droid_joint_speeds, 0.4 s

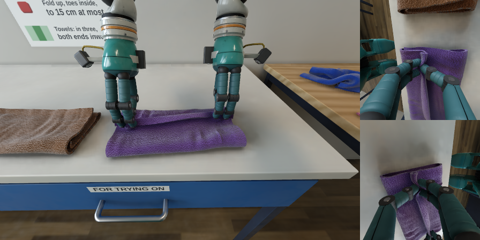R joints 86 32 -83 65 107 -90 -131, 459 -93 865, -38 1 -93, -93 2 38, 0, tips 0 -11 144, 12 3 147, -12 4 146. L joints 90 38 -92 77 -68 83 50, 431 110 865, -37 2 -93, 93 -3 -37, 0, tips 0 9 145, 12 -5 147, -12 -5 147. Torso joints 487. Base. Head 0 39. Camera 194 0 1055, 78 0 -63, 0 -100 0

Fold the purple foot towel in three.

[0.00, 0.00, 0.00, 0.00, -0.04, 0.04, 0.00, 0.93, 0.000, -0.078, 0.031, 0.000, 0.087, 0.023, 0.000, 0.078, 0.023, 0.00, -0.01, 0.00, -0.02, -0.03, -0.03, -0.01, 0.94, 0.000, 0.086, 0.032, 0.000, -0.084, 0.026, 0.000, -0.081, 0.025, 0.000, 0.000, 0.000, 0.000, 0.00, 0.00]
